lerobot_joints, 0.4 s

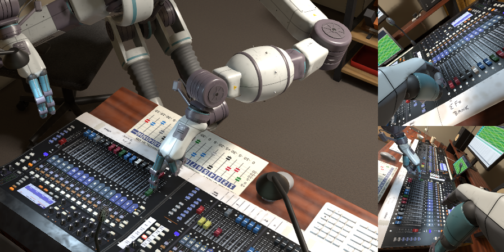R joints -2 57 87 134 -89 102 -169, 361 -565 274, 0 0 -100, 100 0 0, 119, tips 21 -14 152, 30 130 154, 6 130 155. L joints 116 7 -80 97 66 -66 24, 650 -311 101, 0 1 -100, -40 92 1, 0, tips 44 -96 117, 40 -136 149, 7 -50 80. Torso joints 275. Camera 1659 -816 1378, -63 34 -70, 49 87 -2
{"right_j1.pos": -2.2, "right_j2.pos": 57.2, "right_j3.pos": 87.4, "right_j4.pos": 133.6, "right_j5.pos": -89.1, "right_j6.pos": 102.3, "right_j7.pos": -169.0, "right_grip.pos": 100, "right_thumb_x.pos": 21.3, "right_thumb_y.pos": -13.6, "right_thumb_z.pos": 151.9, "right_index_x.pos": 30.0, "right_index_y.pos": 129.6, "right_index_z.pos": 153.6, "right_middle_x.pos": 5.7, "right_middle_y.pos": 130.3, "right_middle_z.pos": 154.5, "left_j1.pos": 115.6, "left_j2.pos": 7.1, "left_j3.pos": -80.3, "left_j4.pos": 96.8, "left_j5.pos": 65.9, "left_j6.pos": -65.8, "left_j7.pos": 23.6, "left_grip.pos": 0, "left_thumb_x.pos": 44.5, "left_thumb_y.pos": -95.9, "left_thumb_z.pos": 116.7, "left_index_x.pos": 40.2, "left_index_y.pos": -135.9, "left_index_z.pos": 149.3, "left_middle_x.pos": 7.2, "left_middle_y.pos": -49.9, "left_middle_z.pos": 79.9, "t1.pos": 275.0}

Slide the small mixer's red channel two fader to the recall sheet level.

{"right_j1.pos": -2.2, "right_j2.pos": 57.1, "right_j3.pos": 87.2, "right_j4.pos": 133.4, "right_j5.pos": -89.2, "right_j6.pos": 102.2, "right_j7.pos": -169.2, "right_grip.pos": 100, "right_thumb_x.pos": 21.2, "right_thumb_y.pos": -13.5, "right_thumb_z.pos": 151.9, "right_index_x.pos": 30.0, "right_index_y.pos": 129.5, "right_index_z.pos": 153.6, "right_middle_x.pos": 5.7, "right_middle_y.pos": 130.2, "right_middle_z.pos": 154.5, "left_j1.pos": 114.8, "left_j2.pos": 14.8, "left_j3.pos": -80.3, "left_j4.pos": 109.3, "left_j5.pos": 64.2, "left_j6.pos": -67.4, "left_j7.pos": 28.5, "left_grip.pos": 0, "left_thumb_x.pos": 44.4, "left_thumb_y.pos": -96.0, "left_thumb_z.pos": 117.1, "left_index_x.pos": 40.2, "left_index_y.pos": -136.4, "left_index_z.pos": 149.4, "left_middle_x.pos": 7.2, "left_middle_y.pos": -49.9, "left_middle_z.pos": 79.8, "t1.pos": 275.6}
